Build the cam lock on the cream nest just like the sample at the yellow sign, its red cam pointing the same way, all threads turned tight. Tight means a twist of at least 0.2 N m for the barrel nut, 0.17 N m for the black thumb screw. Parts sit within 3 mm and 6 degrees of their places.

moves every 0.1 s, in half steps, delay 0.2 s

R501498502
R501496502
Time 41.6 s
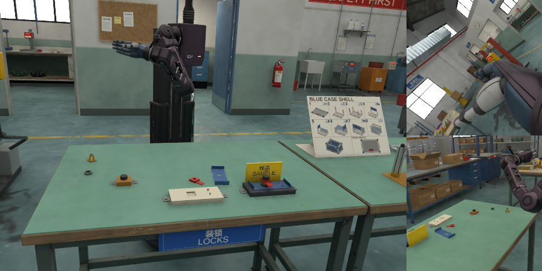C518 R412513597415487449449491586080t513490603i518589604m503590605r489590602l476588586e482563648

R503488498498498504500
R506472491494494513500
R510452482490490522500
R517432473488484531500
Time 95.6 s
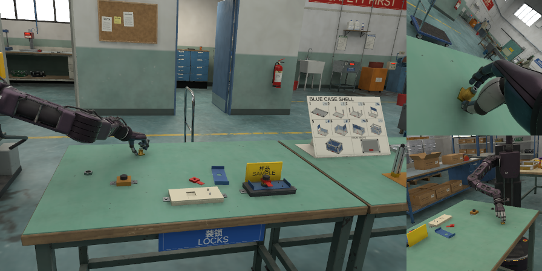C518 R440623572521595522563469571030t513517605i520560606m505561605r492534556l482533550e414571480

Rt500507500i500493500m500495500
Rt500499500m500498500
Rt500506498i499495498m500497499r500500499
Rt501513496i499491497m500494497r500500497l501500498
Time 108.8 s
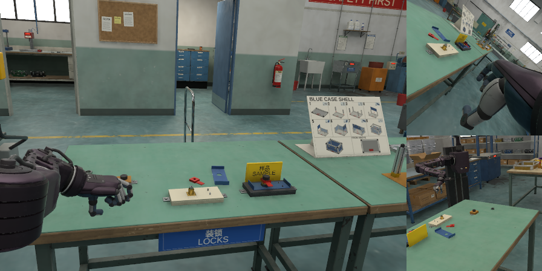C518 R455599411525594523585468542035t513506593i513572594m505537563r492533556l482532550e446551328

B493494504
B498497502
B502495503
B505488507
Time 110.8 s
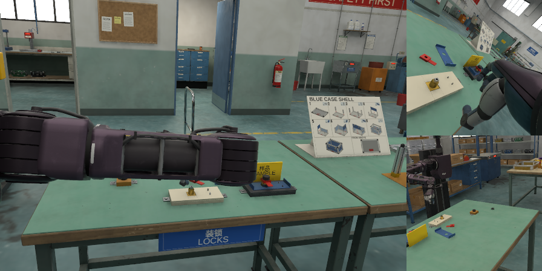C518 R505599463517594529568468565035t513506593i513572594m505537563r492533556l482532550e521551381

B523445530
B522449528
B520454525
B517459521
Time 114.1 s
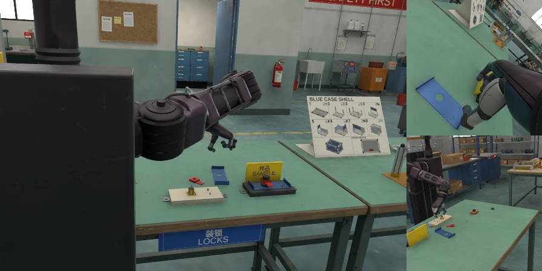C518 R525602521502600504599497515035t513506593i513572594m505537563r492533556l482532550e519536457

R501582502
R501548497502500499500
R500518496
hold
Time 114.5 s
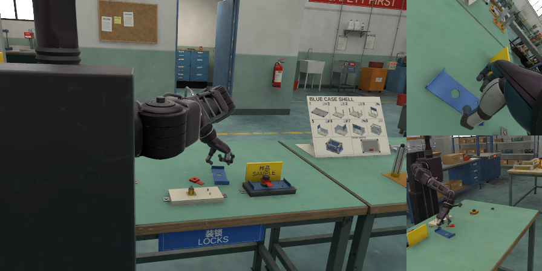C518 R524619524500600500600500507035t513506593i513572594m505537563r492533556l482532550e512548461

R500498496500500500500
R499498498
hold
hold
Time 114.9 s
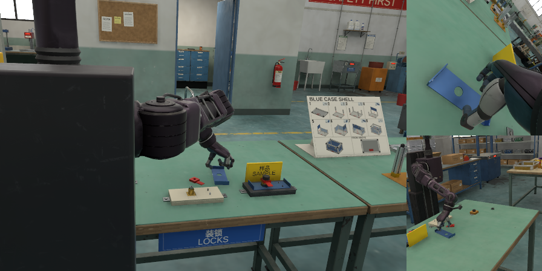C518 R524620524500600500600500506035t513506593i513572594m505537563r492533556l482532550e512548461

hold
R499518503
R501536509
R499546510
R498536504
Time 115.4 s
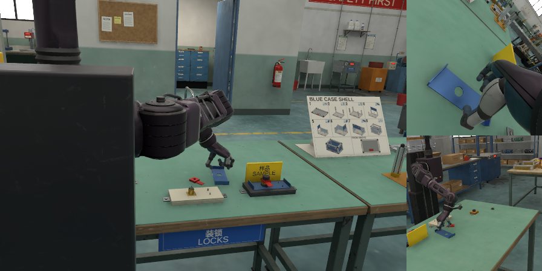C518 R524622525500600500600500506035t513506593i513572594m505537563r492533556l482532550e509551461

R499522498
hold
Rt501500500
hold
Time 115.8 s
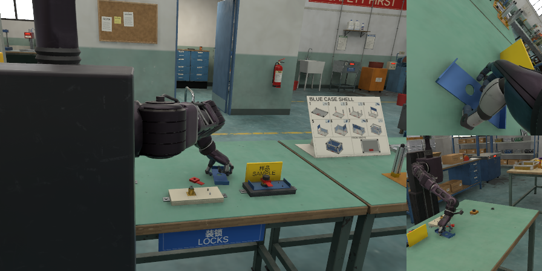C518 R524628526500600500600500506035t513506593i513572594m505537563r492533556l482532550e506556462

hold
Rt500506498i500495498
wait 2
Rt500499500i500501500
Rt500503500i500496499m500500499r500501499l500501499
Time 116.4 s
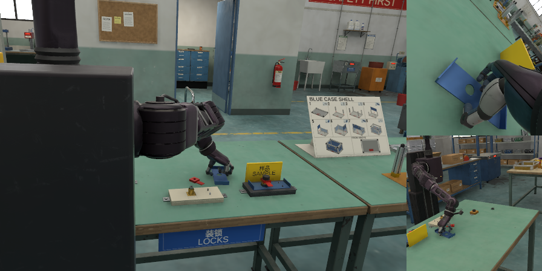C518 R524628526500600500600500506030t513510591i513569591m505537562r492534555l482533550e506556462

Rm500500498r500500498l500501498
Rt501505499i501494499m500500497
R496498498r500500498
R496496498l501500499
R499492498t500505499i501493499
R499482498t499506499m500500499r500501499
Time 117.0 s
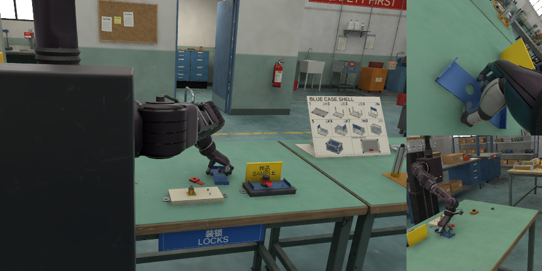C518 R524628526500600500600500506029t514511591i513569592m505537560r492534553l482533548e506556462

R499468498i501492498l500500499
R498458497t499507498i501491498m500500498r500501498
R501454497t500508498i501490498l500500499
R499464498e508468498
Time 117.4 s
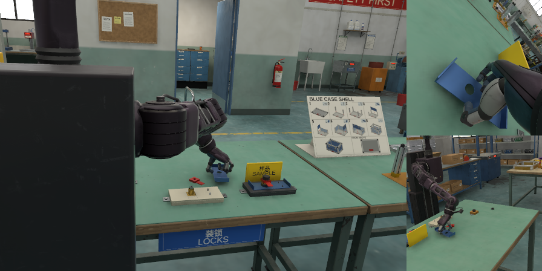C518 R524624526500600500600500506029t513511591i513569592m505537559r492535552l482533547e508552462

R499478498t500509498i501488497m500500499r500500499l500500499e501482502
hold
Rt500511497i502487496m500500499r500500499
hold
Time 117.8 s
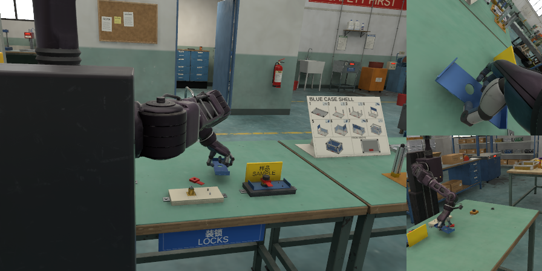C518 R524619526500600500600500506029t514511591i513569592m505537557r492535551l482533546e509548462

R498494497t499512497i502485496m500500499r500501499l500501499
R497472495500498500500
R497444495500496500500t499514496i502484495m500500498r500501499
R498428492500494500500
R495424489502492499500t500515495i503482494r500500499l501500499
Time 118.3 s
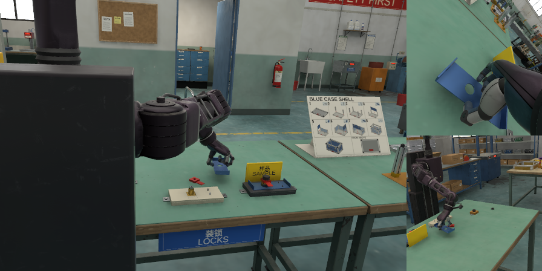C518 R524616526500600500600500507029t514512592i513569592m505537556r492535550l482534545e512545461

R490428483503486498500
R486434478508478498500t500516495i503481494m500501499r500500499
R484450470510472496500e553448460
R484464466511468495500t500518494i503480493r500501499l500501499
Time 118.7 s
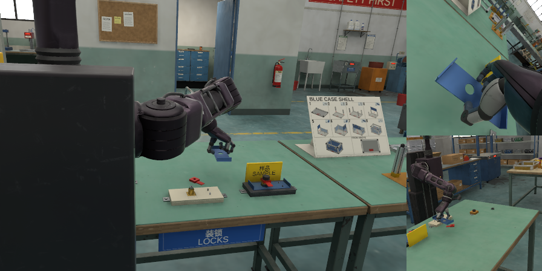C518 R523602524501600502599499514028t514512592i513569592m505537555r492536549l482534544e520535456

R483476464513468494500
R482482467513468494500
R482488467512468493500
R482490467511468491500
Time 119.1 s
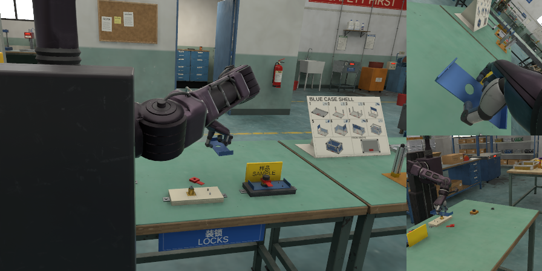C518 R520596518503599511594494534029t514512592i513569592m505538554r492536548l482535543e530528449

R481494465513468490500
R481494465511466491500
R481496465508466490500
R481498465506466491500
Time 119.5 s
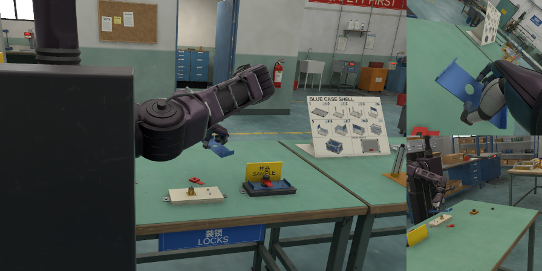C518 R517594512505598520583485553029t514512592i513569592m505538554r492536548l482535543e537528442

R479498466505466490500
R479498466504466491500
R480498468501466490500e532526464
R482498467498466492500e535534457
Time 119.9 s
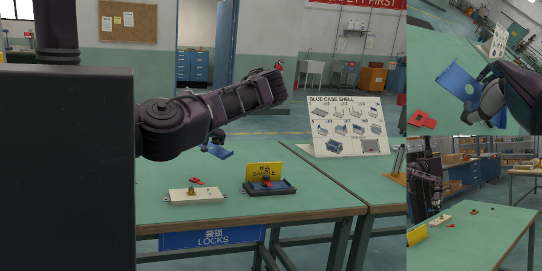C518 R514594506507596526568477570029t514512592i513569592m505538554r492536548l482535543e543530436

R482500467496466493500e536536455
R482500467494466494500e529530459
R480500468493466493500e527526460
R482502467491466494500e524524459
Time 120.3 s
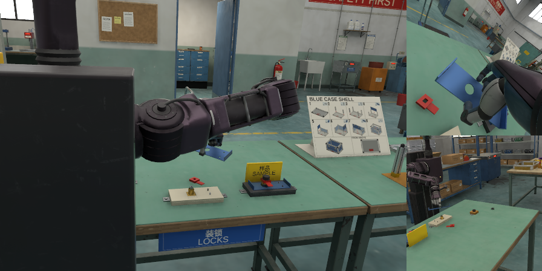C518 R511594499506596526549475584029t514512592i513569592m505538554r492536548l482535543e549536429

R482502467489464497500e520526460
R483502468487466498500e520520460
R484502470487466498500
R482504471486468499500
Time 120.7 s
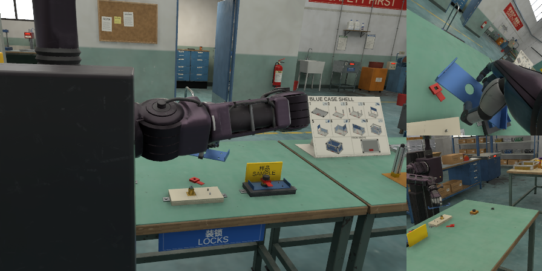C518 R507594493504598521527479594029t514512592i513569592m505538554r492536548l482535543e553541421

R482504471487468501500
R482508471487466501500
R483512473487466501500
R482516471485466502500
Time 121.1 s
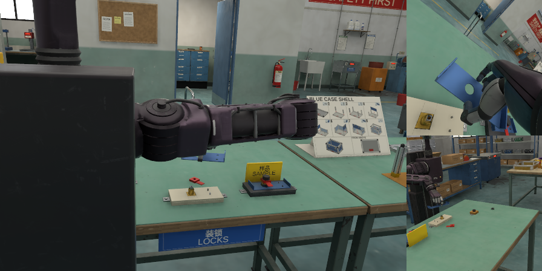C518 R504595487501599513506487599029t514512592i513569592m505538554r492536548l482535543e556543416

R483526473486468504500
R483538473489470505500
R489558481490478504500
R492574486494486501500
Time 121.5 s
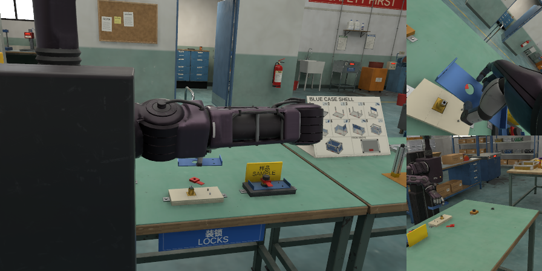C518 R501599481497600503483496599029t514512592i513569592m505538554r492536548l482535543e557544413

R495574496t499518493m500500499r499500499
R496562498
R499538498
hold
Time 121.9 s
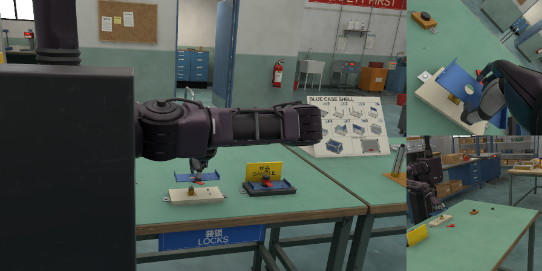C518 R500612479496600499475500597029t514512592i513569592m505538553r491536547l482535543e555545416

hold
hold
hold
hold
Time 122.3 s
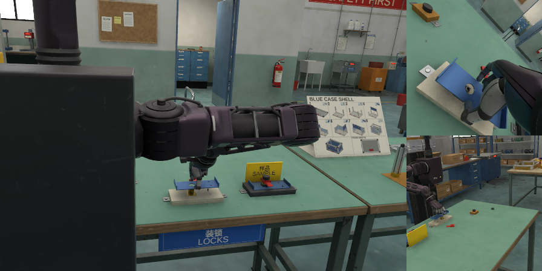C518 R500616479496600499475500597028t514513592i513570592m505538553r491536547l482535543e555545416

R498498504
hold
R497498502
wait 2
R497502499
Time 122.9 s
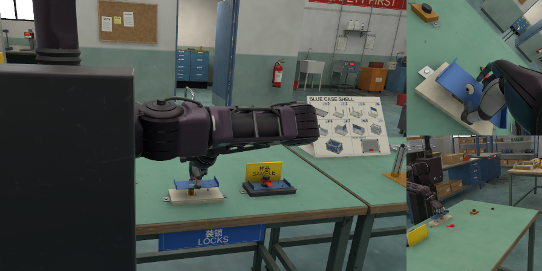C518 R500616479496600500475500597028t514513592i513570592m505538553r491536547l482535543e555545417

R497506499497502499500
R499512498
R499514498
R499512498
R497510499
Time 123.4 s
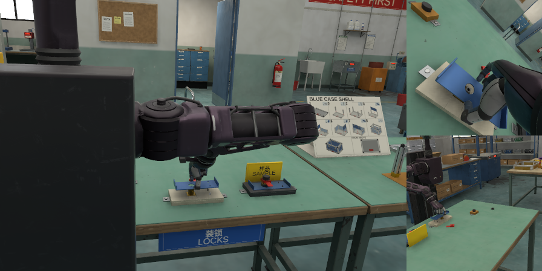C518 R500617479497600498476501597028t514513592i513570592m505538553r491536547l482535543e555545418

R497510499
R497512499
R499512498
R499510498
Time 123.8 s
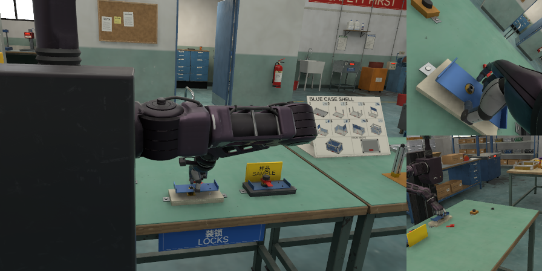C518 R500620479496600498476501597028t514513592i513570592m505538553r491536547l482535543e554546419

R499508498
R497506499
R497506499
R497508499
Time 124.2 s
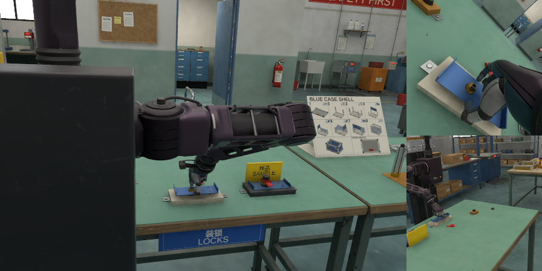C518 R500622479496600498476501597028t514513592i513570592m505538553r491536547l482535543e554546420

R499508498
R499508498
hold
R497502499t498517493
